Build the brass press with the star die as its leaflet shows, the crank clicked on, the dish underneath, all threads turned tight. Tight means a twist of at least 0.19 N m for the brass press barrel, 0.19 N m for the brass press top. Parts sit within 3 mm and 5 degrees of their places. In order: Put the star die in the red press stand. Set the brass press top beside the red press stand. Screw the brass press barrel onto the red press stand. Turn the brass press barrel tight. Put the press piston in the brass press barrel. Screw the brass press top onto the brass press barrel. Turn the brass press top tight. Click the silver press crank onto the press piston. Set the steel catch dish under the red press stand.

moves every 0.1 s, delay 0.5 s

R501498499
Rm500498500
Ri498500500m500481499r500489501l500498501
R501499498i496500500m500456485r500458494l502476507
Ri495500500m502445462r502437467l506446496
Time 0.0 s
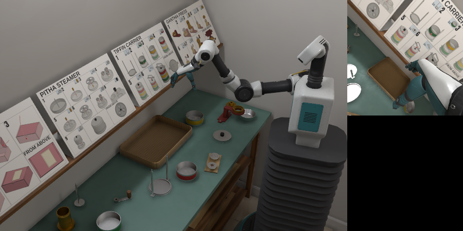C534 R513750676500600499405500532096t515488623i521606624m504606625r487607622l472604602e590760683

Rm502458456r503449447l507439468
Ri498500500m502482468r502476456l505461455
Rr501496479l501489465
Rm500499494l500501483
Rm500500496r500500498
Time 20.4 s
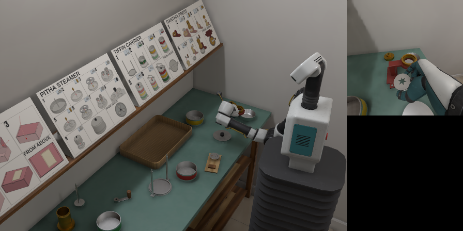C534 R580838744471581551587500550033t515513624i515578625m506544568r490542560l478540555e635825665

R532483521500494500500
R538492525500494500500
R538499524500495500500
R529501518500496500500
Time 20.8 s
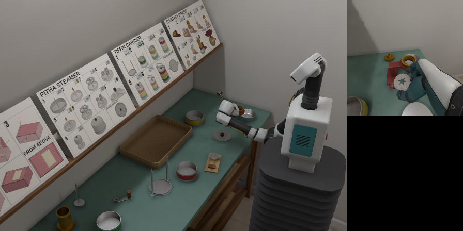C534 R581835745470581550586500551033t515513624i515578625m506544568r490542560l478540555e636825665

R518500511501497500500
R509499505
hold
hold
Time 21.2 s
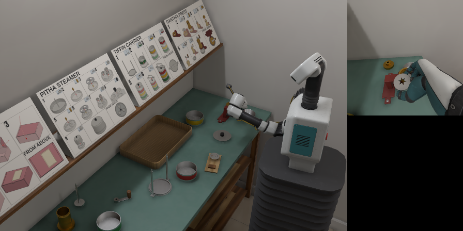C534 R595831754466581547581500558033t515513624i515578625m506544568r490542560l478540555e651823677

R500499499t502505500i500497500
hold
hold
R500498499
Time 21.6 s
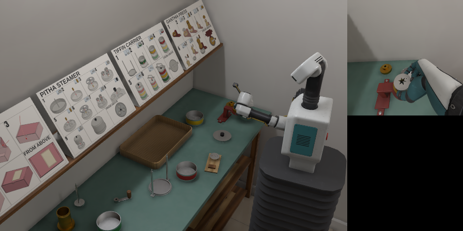C534 R602831758464581547579500561033t515513624i515578625m506544568r490542560l478540555e666819685

hold
hold
Rt499504500i500495500
hold
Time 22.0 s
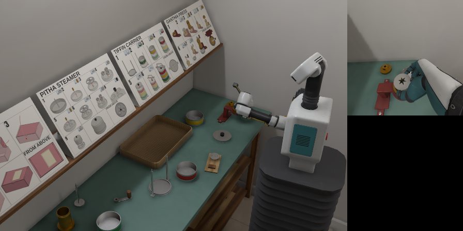C534 R602831758464581547579500561033t516514624i515579625m506544568r490542560l478540555e667818685

R499498499
hold
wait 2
R501503499
R502508500
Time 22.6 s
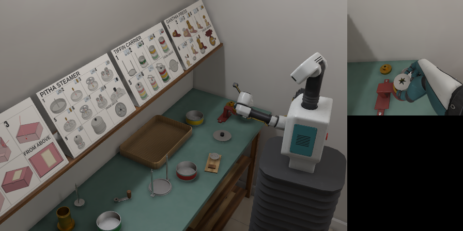C534 R602831758464581547579500561033t515513625i514578626m506544568r490542560l478540555e667818685

R501509500
R500506499
R500502499
hold
hold
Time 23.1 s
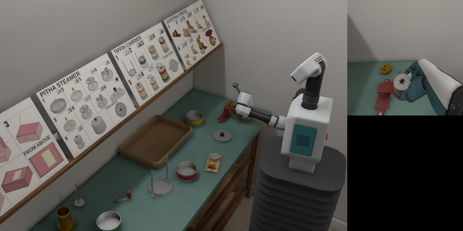C534 R602832758464581547579500561033t515513625i514578626m506544568r490542560l478540555e667819685

Rt500502500i500498500
Rt499500500i499500500
Rt500498500i500502500
Rt500497500i500504500
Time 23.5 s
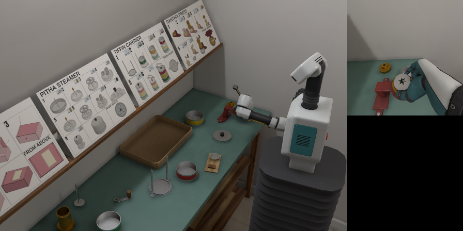C534 R603835759464581547579500561033t515513625i514578626m506544568r490542560l478540555e667819684

hold
Rt500498500
Rt500495500i500506500m500500502r500500502l500500502
Ri500506500m500500504r500499503
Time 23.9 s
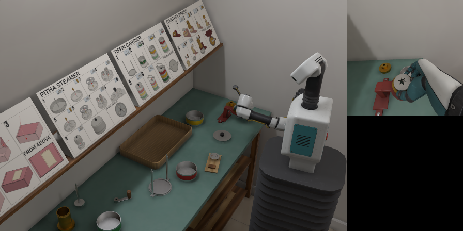C534 R603835759464581547579500561034t515512625i514579626m506544568r490542560l478540555e667819684

Rt499495500m500500505r500498503
Rt500499500i501500500r500499503l500500502
Rt500502500m500500502
Ri500498500m500500501r500500502
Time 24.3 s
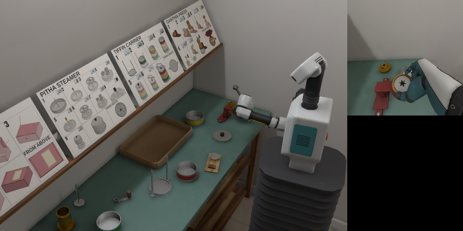C534 R603835759464581547579500561038t515510625i515582626m506544568r490542560l478540555e667819684

Rl501499502
Rm500500501
hold
hold
hold
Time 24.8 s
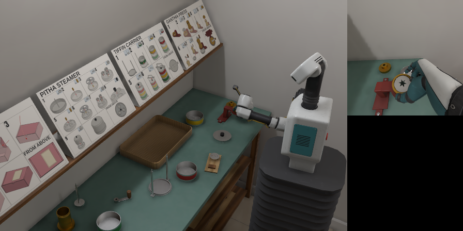C534 R603835759464581547579500561042t515507625i515586626m506544573r490540565l478540558e667819684

hold
Rt500496500i500504500
R500498499
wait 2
R501494497
R503487494
R506479491
R509474488
R509474488
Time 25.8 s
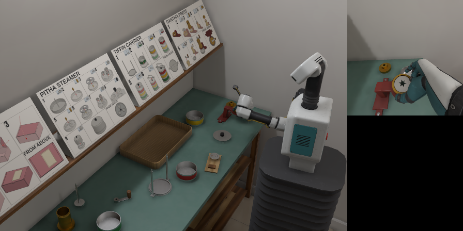C534 R603835759464581547579500561047t515504625i515589626m506544574r490540566l479539559e667819684

R506480490
R503487494
R501494497
hold
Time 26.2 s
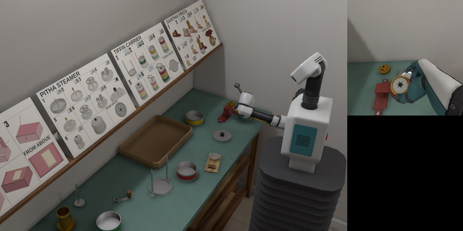C534 R605829756464581547579500561047t515504625i515589626m506544574r490540566l479539559e669818686

hold
hold
Rt500498500i501503500m500500504
Rt500493500i504508500m499504522
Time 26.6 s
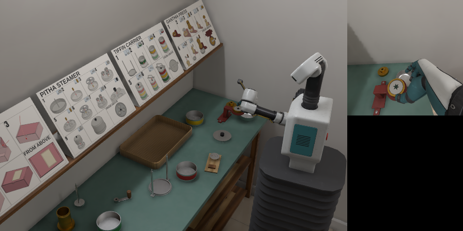C534 R607822753464581547579500561047t515504625i515589626m506544574r490540566l479539559e673815689

Rt500488499i506513499m499527543
Rt500487498i506513498m500552544
Rt500490498i505509498m501556527
Ri503504499m501536507
Rm501517500
hold
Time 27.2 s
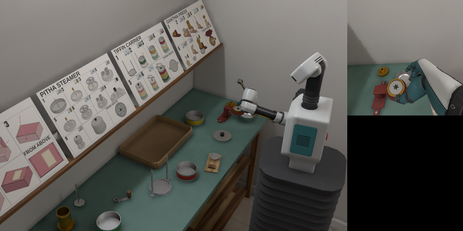C534 R607822753464581547579500561055t515500625i517595626m505544589r490540566l479539559e673815689

hold
hold
hold
hold
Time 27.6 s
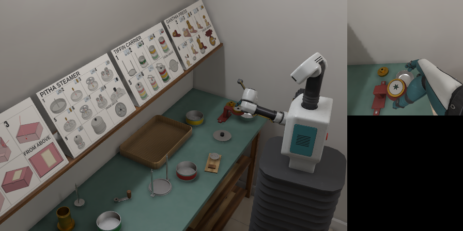C534 R607822753464581547579500561096t515488623i523606624m506602625r490540566l479539559e673815689

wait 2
R496502508499499499500t500516502i500486502m500490500
R493505518498499499500t500518502i500483502m500488500
R490509530497499498500t500516501m500488500
R488513538497498497500t500510500i500490500m500488500
R489517543497497497500i500497500m500490500
R492519544497497497500i500497500m500495500
R496520544497498497500t500502500i500501500m500501500
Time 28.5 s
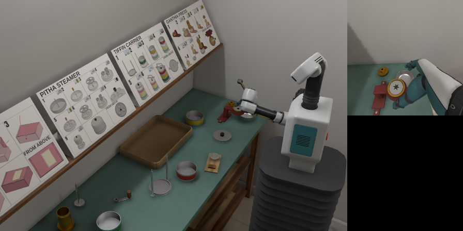C534 R607823754464581546579500561096t515490623i523603625m506604625r490540566l479539559e673814690

R498521543497498497500t500505500i500499500m500500499r500501498l500500499
R499521541497497497500t500501500i500501500m500498500r499500500l500499500
R499519537497498497500t500503500i500499500m500496500r500500498l500500499
R500514528498499498500t500498500i500498500m500498501r500500501l500500501
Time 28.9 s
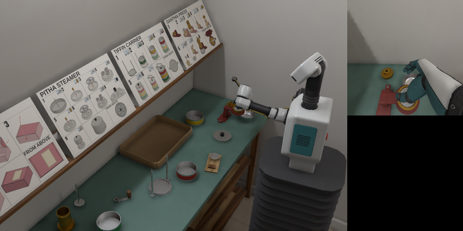C534 R603829770466585541577500564064t515508624i523586626m506588625r490540566l479539559e666812695

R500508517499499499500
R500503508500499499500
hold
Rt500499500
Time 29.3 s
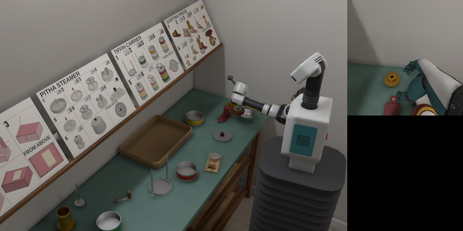C534 R602839789469588535575500566059t515512625i523586626m506586625r490540565l479539559e656808699

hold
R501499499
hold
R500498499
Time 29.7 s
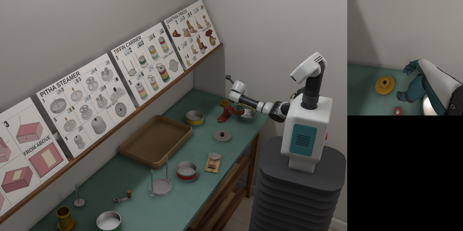C534 R602844798470590532574500568059t515510625i523584626m506584626r490540566l479539560e648806701

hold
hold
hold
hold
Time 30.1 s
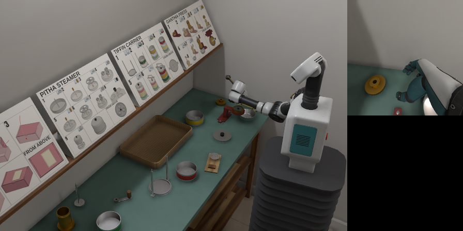C534 R602844798470590532574500568060t515510625i523584626m506584626r490540566l479539560e647806701

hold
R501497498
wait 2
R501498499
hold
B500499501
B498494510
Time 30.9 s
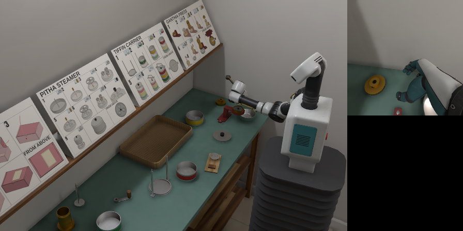C534 R602844798470590532574500568060t515510625i523584626m506584626r490540566l479539560e647806701

B496485526
B494476542
B493471549
B493472547
B494477538
B496487523
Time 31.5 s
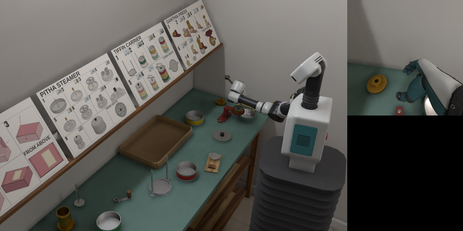C534 R598844798470590532572500569060t515510625i523584626m506584626r490540566l479539560e647806702

hold
hold
hold
hold
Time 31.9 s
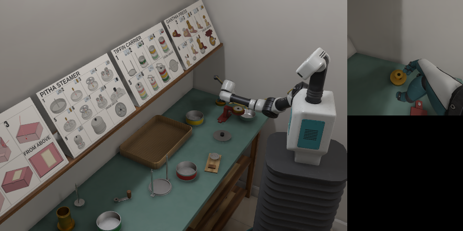C534 R579845801466590527562501578060t515510625i523584626m506584626r490540566l479539560e639805711

hold
hold
hold
hold
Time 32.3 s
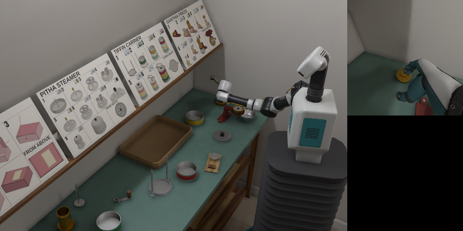C534 R574844799465590526560500580060t515510625i523584626m506584626r490540566l479539560e638806713

hold
hold
R507499503501503501500
R515499507502506503500
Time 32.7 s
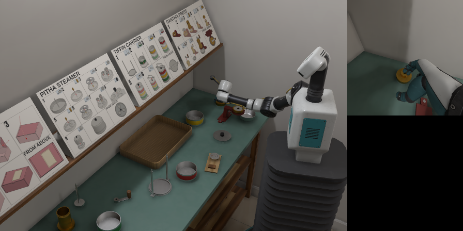C534 R575844800465590526560500580060t515510625i523584626m506584626r490540566l479539560e637806713

R521499510504509504500
R524499511505511505500
R520499509504509504500
R514499506503507503500
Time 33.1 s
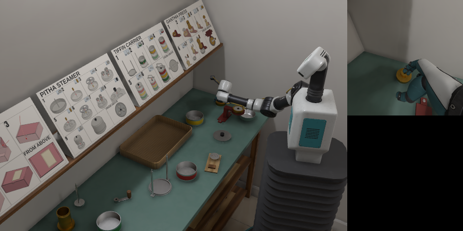C534 R575844800465590526560500580060t515510625i523584626m506584626r490540566l479539560e637806713

R508498503
hold
R501498499
hold
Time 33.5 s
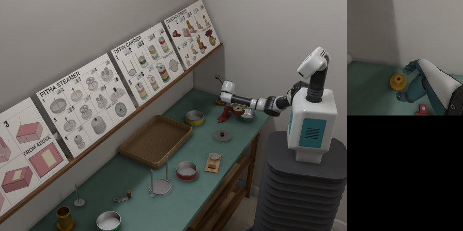C534 R584845805464586536571500571060t515510625i523584626m506584626r490540566l479539560e643806715

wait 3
R498505502t500502500m500498500
R495511505t500504500i500499500m500497500r500500498l500500498
R494513505t500501500i500500499m500499500r499500500l500500499
R494511505t500504499i500498499m500498499r500500499l500500498
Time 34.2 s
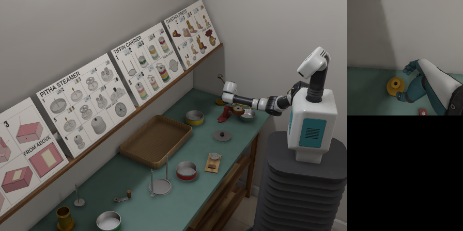C534 R586845807464585539574500568060t515510625i523584626m506584626r490540566l479539560e645805716

R495510504t500501500i501500500r500500501l500500501
R497509504t500504499i500499500m500497499r500500499l501500499
R497508503t500499500i500498500m500500501r500500501l500500501
R497506502i500498500m500501500
R499502501m500501500l500500501
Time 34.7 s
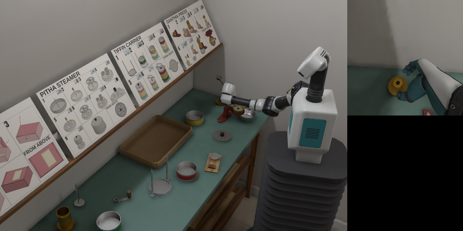C534 R585849809464585539574500568056t515512625i523584626m506582626r490540565l479539559e640805714

hold
Rm500502501
hold
Rt500506500i500494500m500496501
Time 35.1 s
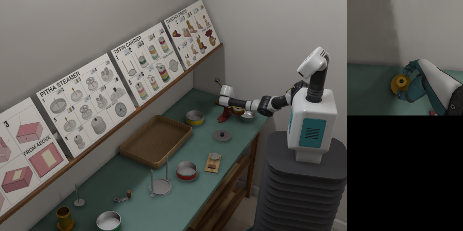C534 R583854811464585539574500568051t515515624i523582625m506580625r490540565l479539558e632804713

Rt500512500i500488500m500489501
R500501498t500512500i500488500
Rt500510500i500488500m500489500
Rt500497500i500489500m499488500
Ri500495500m499488500
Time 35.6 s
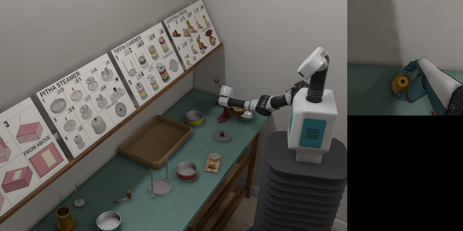C534 R582855812464585540574499568052t515513624i524581625m506580624r490540566l479539559e630803713

Rt501501500i500499500m499498500
Rt501511498i499497498m499499498r500500499l500500499
Rt502521496i499492498m499495497r500500497l501500497
Rt502523494i498489496m499490496
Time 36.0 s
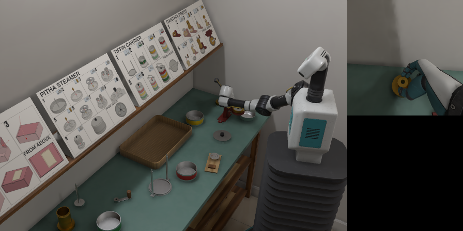C534 R582855812464585540574499568030t515523624i524566626m507571625r490540566l479539559e630803713

R501500498r500500497
R502493498i498487496r500500497l501500498
R501486497m500493498l500500498
R495481497502497500500r500500497l500500498
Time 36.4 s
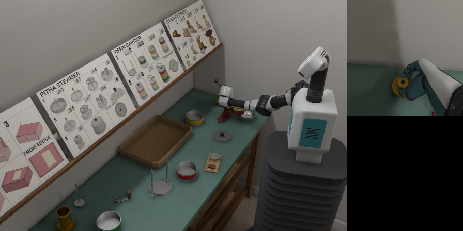C534 R582855812464584540574499568028t515523624i524564625m507568625r490540565l478539559e630803713

R488479494505493500500i498487496r500500497l500500498
R483476489507489499500
R480473485508487498500r500501498l500501498
R480471479509485496500
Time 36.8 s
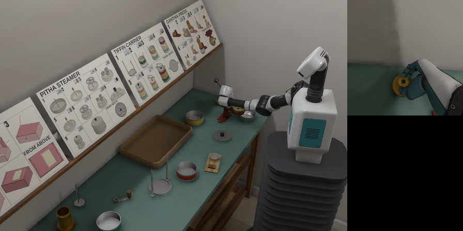C534 R582854812464585539574500568024t514526624i524564625m506565624r490540562l479539556e631803713

R483471472508485494500
R488473462506485492500t504520495r499501499l500501499
R493476453504487491500
R498483448500491492500
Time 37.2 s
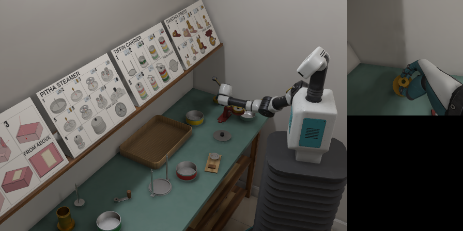C534 R576846809461582541565493576024t513526624i524563625m506565624r490540559l479539553e635805713

R501488445497494493500t505521494r500501499l500501499
R504492445495498496500
R506493445494501498500
R507493445493504501500
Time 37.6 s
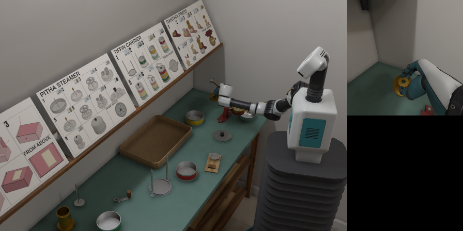C534 R569835796460582541546479587024t513525624i524563625m506565624r490541557l478541552e643810711

R508492445492506504500
R510492445492510507500
R512492447493512510500
R515494453494514511500
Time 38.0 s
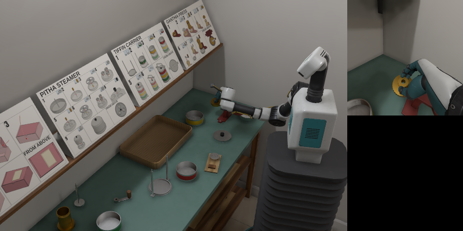C534 R569831773465587534538480590024t515525624i524563626m506565624r490542556l478542551e648815705

R518498459495515511500
R523504466496516511500
R529512472497517509500
R534523482499514505500
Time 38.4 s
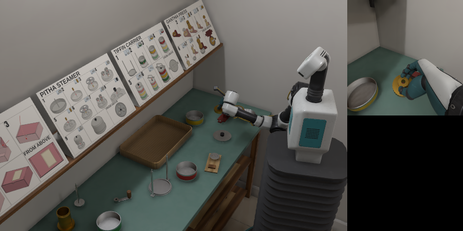C534 R572828749461587529549492587024t515525624i524564626m506565624r490542556l478542551e647823692

R537532491501509501500
R536534498502504497500
R532532503501501495500
R525525504500499495500
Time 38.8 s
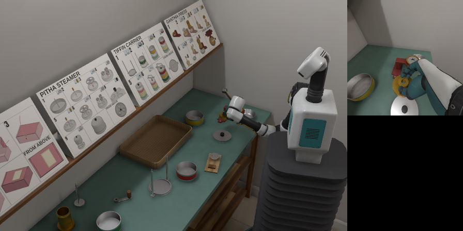C534 R581829733454582534567507574024t515526624i524564626m506565624r490542556l478542551e649828677

R519519504500499495500
R513513503500499495500i497486495m500494498r500501499
R509510501500499497500
R505507500
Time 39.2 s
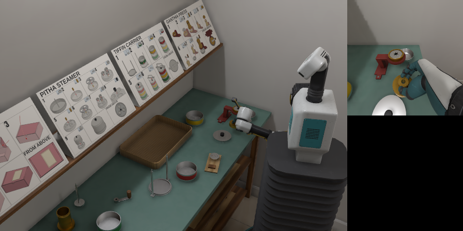C534 R596843730459582540575506566024t515526624i524564626m506565624r490542556l478542551e665830670

R502507499500500499500
R499506499
R499505499
R500503499
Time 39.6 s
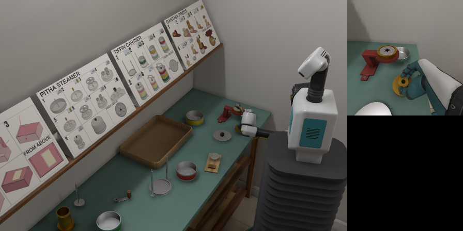C534 R604851732464585539574501567024t515526624i524564626m507565625r490543556l478542551e676828672

R500503499
hold
hold
Rt501511498i499493498m500497500
